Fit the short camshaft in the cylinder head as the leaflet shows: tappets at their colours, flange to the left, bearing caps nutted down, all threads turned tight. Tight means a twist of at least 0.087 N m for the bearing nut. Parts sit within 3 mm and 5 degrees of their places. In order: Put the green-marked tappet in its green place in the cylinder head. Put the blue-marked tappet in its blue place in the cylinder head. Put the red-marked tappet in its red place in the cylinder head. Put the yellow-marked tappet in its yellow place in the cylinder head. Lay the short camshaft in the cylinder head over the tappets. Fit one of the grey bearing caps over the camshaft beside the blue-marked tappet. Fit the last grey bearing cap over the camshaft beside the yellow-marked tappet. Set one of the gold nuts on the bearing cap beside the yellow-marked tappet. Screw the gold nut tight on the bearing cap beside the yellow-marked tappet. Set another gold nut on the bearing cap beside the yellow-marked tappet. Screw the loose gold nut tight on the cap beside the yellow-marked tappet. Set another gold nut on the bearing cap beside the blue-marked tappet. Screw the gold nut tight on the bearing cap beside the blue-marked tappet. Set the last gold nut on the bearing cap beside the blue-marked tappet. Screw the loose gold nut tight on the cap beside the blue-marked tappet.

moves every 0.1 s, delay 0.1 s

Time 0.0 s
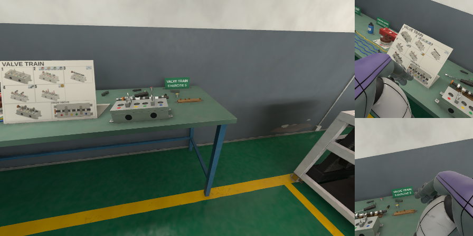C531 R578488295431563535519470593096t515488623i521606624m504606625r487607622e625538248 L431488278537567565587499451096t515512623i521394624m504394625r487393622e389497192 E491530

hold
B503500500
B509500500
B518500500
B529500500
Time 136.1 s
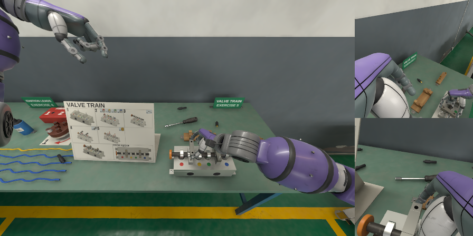C543 R516608322450586501501500600046t515506624i514589625m506545563r490543555e608570262 L445523337549577459436500423025t515481625i515425625m506457574r490460566e403541289 E500542

hold
hold
R500500500500499500500
R500501500
R500503500
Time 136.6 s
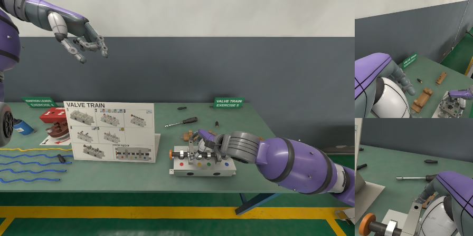C543 R516609322450586500500500600046t515506624i514589625m506545563r490543555e608571262 L445523337549577459436500423025t515481625i515425625m506457574r490460566e403541289 E500542

R500504500
R500504500
R500504500
R500506500
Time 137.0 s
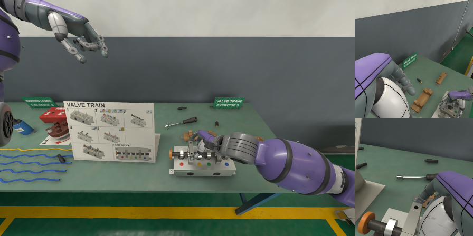C543 R516610322450587500500500600046t515506624i514589625m506545563r490543555e608571262 L445523337549577459436500423025t515481625i515425625m506457574r490460566e403541289 E500542

R500509500
R501511500
R501512500
R500512500
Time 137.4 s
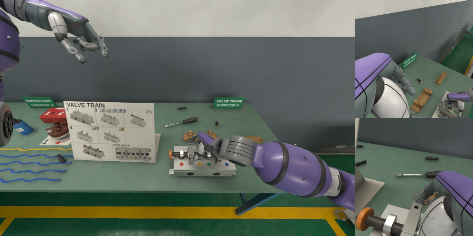C543 R516613322450586500500500600046t515506624i514589625m506545563r490543555e608572261 L445523337549577459436500423025t515481625i515425625m506457574r490460566e403541289 E500542

R500510500
R500506500
hold
hold
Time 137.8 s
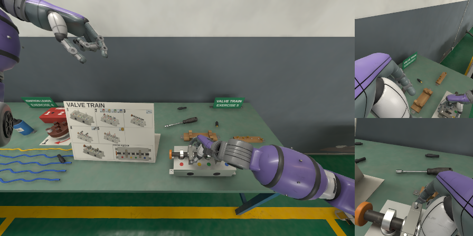C543 R516617322450586500500500600046t515506624i514589625m506545563r490543555e607574260 L445523337549577459436500423025t515481625i515425625m506457574r490460566e403541289 E500542

hold
Rt503521498i502478499
Rt502515501i501488502m500500502r500499501
Rt502500502i501499502m500499505r500498503
Rt501489501i501512500m500500506r500499505
Rt500483498i500515497m500500506r500500507
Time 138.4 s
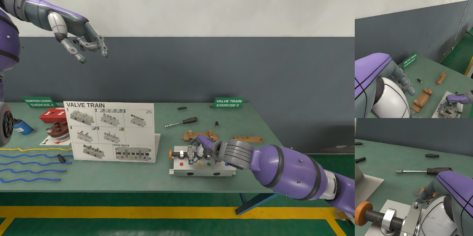C543 R516617322450586500500500600046t516506625i515590626m506545564r490543556e607574260 L445523337549577459436500423025t515481625i515425625m506457574r490460566e403541289 E500542

Rt499485497i500513497m500500506r500499506
Rm500499505r500499505
Rr500498503
Rr500499502
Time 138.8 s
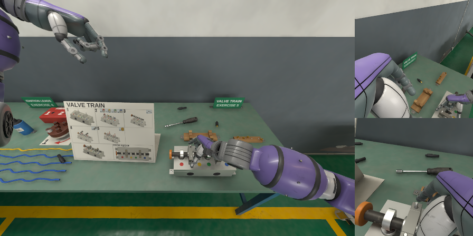C543 R516617322450586500500500600069t515489623i515602625m506544573r490541564e607574260 L445523337549577459436500423025t515481625i515425625m506457574r490460566e403541289 E500542

hold
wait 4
R500493500t500506501i500498500
R502485501t500512502i500493501
R510478505500502499500t500515501i500488501
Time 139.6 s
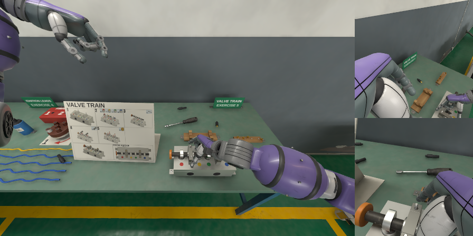C543 R516616322450586500500500600065t515491624i515600626m506543574r490540566e607574260 L445523337549577459436500423025t515481625i515425625m506457574r490460566e403541289 E500542

R520477510500504498500t500512496i500493499e511481502
R535480518500509495500t500510491e513478500
R547485525500515492500t500511484i500495490e512479498
R554489528499521490500t500510486i500489483
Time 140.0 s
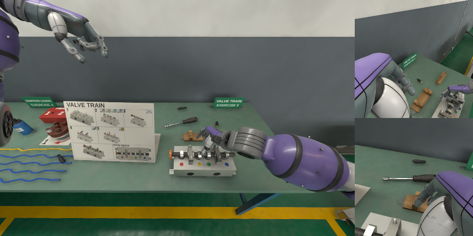C543 R527607327454589505509499600043t516508619i515590625m506543574r490540566e611567261 L445523337549577459436500423025t515481625i515425625m506457574r490460566e403541289 E500542

R557493529498524488500t501511490i501489483
R556497529497525487500t501511496i501490490
R557500531496527486500t501510498i501490497
R556506531495528486500t501508500i501489500
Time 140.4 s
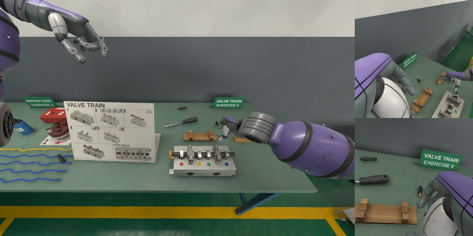C543 R550605339472595514541498591022t517522607i516575607m506543574r490540566e613563261 L445523337549577459436500423025t515481625i515425625m506457574r490460566e403541289 E500542

R554513530494528487500t500499499i500499499r500500499e486503521
R550524528493527489500t499494500i500499500r500501500
R546534527492525490500t500499500i500497500r500501500
R539545523492522491500i500496501r500500501
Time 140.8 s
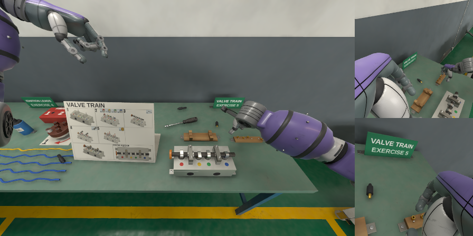C543 R573612351493599511572497569019t516522606i517569607m506543574r490541566e608564268 L445523337549577459436500423025t515481625i515425625m506457574r490460566e403541289 E500542

R534551520493519492500t501504500
R526547514495513495500t500504500i500499500r500499500
R521540511497508497500t500503499i501496498r500500499
R515528508t500506498i501492497m500500497r500500497
